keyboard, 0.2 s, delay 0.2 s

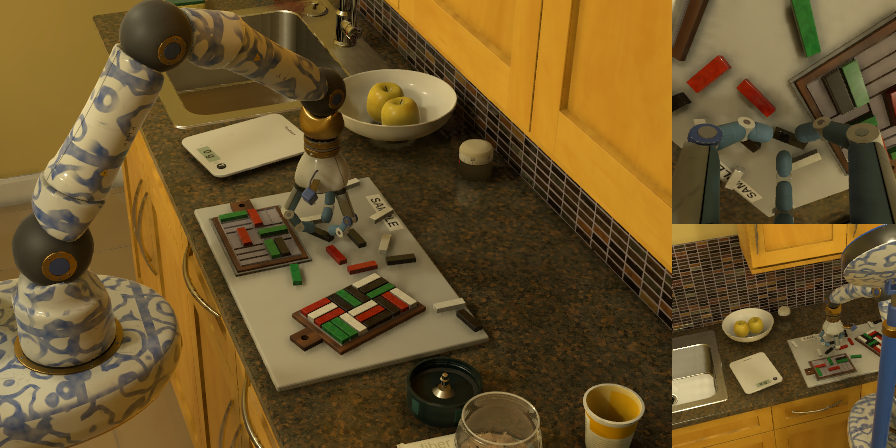R -28 1018 1557, -1 100 -1, -74 0 68, 28, tips 0 -22 133, 19 11 132, -19 11 132. Base. Camera 1056, 0 54 84, 100 1 0

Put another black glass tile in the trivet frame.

> d1 f1
